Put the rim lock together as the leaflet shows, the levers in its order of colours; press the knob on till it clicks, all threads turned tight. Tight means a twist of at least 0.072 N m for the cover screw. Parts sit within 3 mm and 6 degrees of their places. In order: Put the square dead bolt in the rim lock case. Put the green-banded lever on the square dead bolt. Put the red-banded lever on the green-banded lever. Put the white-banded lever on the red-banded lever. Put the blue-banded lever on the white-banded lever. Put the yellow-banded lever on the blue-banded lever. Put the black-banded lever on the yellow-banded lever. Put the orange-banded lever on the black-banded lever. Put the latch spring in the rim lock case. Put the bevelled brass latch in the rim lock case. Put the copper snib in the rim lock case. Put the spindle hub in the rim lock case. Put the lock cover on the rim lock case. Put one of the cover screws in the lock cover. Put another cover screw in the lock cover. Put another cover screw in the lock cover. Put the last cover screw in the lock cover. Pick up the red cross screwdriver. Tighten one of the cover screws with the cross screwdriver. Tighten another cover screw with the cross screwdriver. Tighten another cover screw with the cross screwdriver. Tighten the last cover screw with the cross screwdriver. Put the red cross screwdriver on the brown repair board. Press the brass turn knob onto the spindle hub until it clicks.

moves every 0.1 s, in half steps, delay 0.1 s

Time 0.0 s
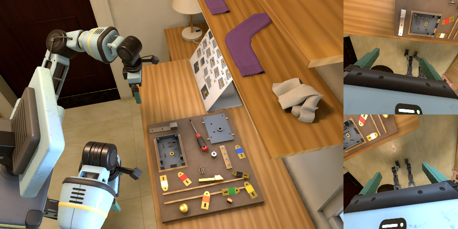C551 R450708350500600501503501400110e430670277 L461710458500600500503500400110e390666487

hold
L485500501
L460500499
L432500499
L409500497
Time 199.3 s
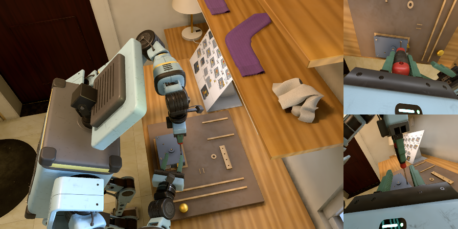C551 R494736396521505598598500479046e461729269 L500738417500600501495501400033e475678490

L500506500500620500500e512528503
L502506500500618500500
L500506500500620500500
L500506500502620500500e510526501
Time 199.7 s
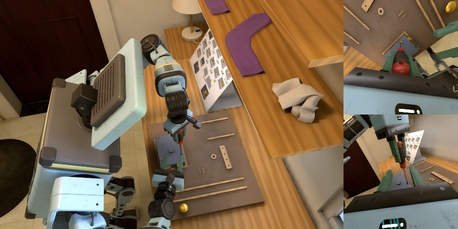C551 R494736396521505598598500479046e461729269 L500738417500600501420501440033e478684491

L500506500502618500500
L500506500500618500500e508524503
L500506500500620500500
L500506500500620500500
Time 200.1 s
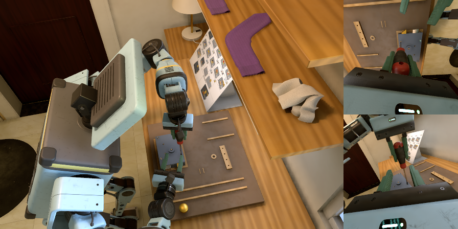C551 R494736396521505598598500479046e461729269 L499738417501600501403501524033e480689491

L500506500500618500500e508526497
L502506500500618500500
L500506500500618500500e506522499
L500506500500620500500
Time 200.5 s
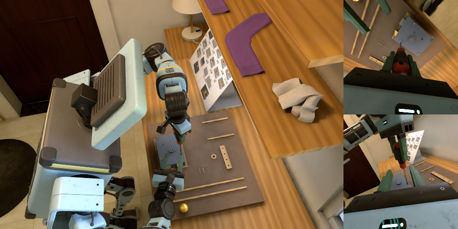C551 R494736396521505598598500479046e461729269 L499738417501600501457500590033e481695491

L500506500500620500500e504518502
L502506500500612500500
L502506500500572500500
hold
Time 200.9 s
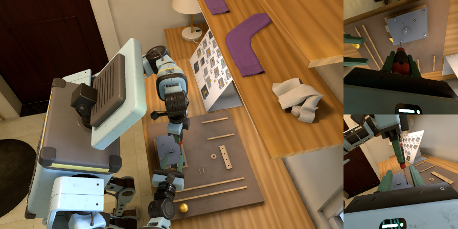C551 R494736396521505598598500479046e461729269 L499738417501600501540499592033e482698491

hold
hold
L500506500500492500500
L500504500500482500500
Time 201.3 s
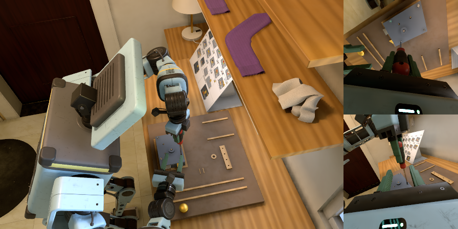C551 R494736396521505598598500479046e461729269 L499738417501600501549499587033e482699491

L500500500500486500500
L502496500
L502492500
L500488500498492500500
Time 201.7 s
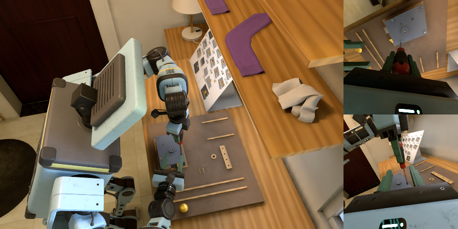C551 R494736396521505598598500479046e461729269 L499738417501600501541499591033e482699491

L500482500498450500500
L500480502500406500500e492468499
L499484506500388500500e489466505
L497488512500384500500e487468511
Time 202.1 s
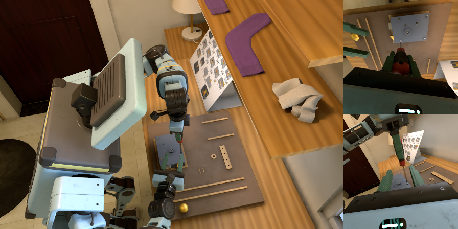C551 R494736396521505598598500479046e461729269 L500734417501600500506500600033e481695491

L496490520500382500500
L495494526500382500500
L495496532500384500500e481478528
L494496536500384500500e477474532
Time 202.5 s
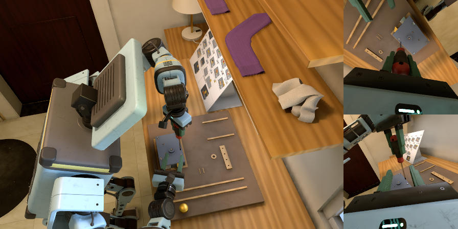C551 R494736396521505598598500479046e461729269 L499732421501600501426500568033e478689495

L492498539500384500500e475476534
L494498542500384500500e472478537
L494498542500384500500e472480535
L494500542500382500500e470480535
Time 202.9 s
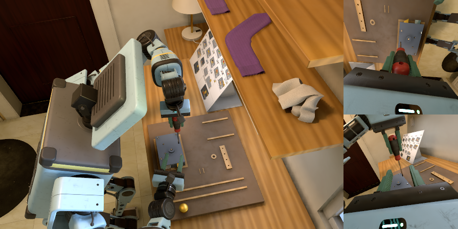C551 R494736396521505598598500479046e461729269 L497732430501600501401501486033e473684502

L492504541500384500500e469480533
L492502539500384500500e469480531
L492502535500384500500e469480527
L495504532500384500500e472482523
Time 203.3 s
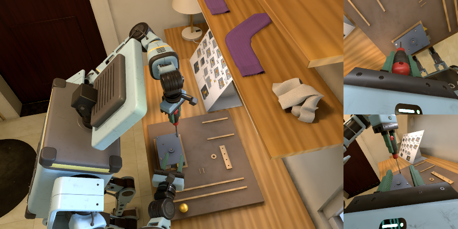C551 R494736396521505598598500479046e461729269 L496732439500600501448501415033e466680510

L495506526500382500500e474482518
L496506518498388500500e479482512
L499504512498414500500e491502511
L499502506500442500500e505520511
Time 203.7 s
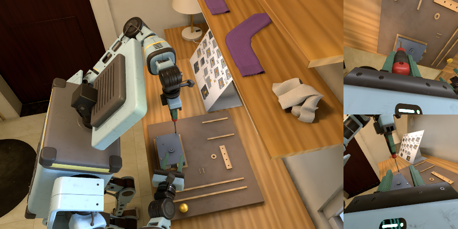C551 R494736396521505598598500479046e461729269 L495734444500600500532500405033e460676514

L500502504500470500500
hold
L500500500
hold
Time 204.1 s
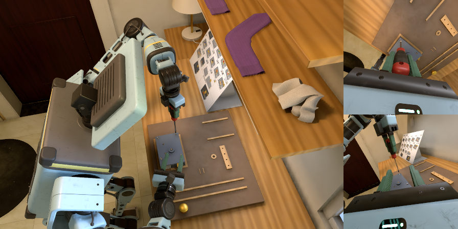C551 R494736396521505598598500479046e461729269 L495734446500600500557500418033e461678515

hold
L498504498502500500500
L496508498502500498500
L498510498
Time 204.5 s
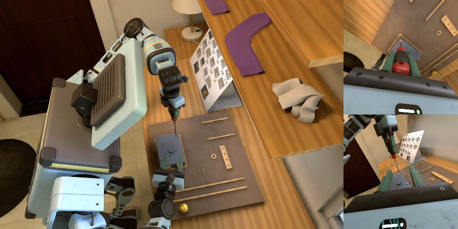C551 R494736396521505598598500479046e461729269 L494735445500600501556500417033e461678515

L500508500
L500508500
L500508500
hold
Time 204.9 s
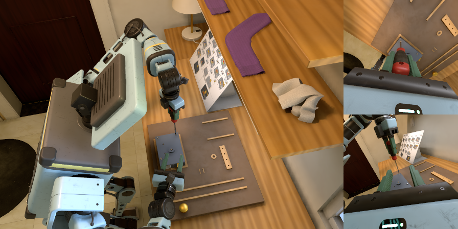C551 R494736396521505598598500479046e461729269 L494737445501600501556500417033e461679515

hold
L500504500500532500500
L500504500500568502500
L500506502500592502500
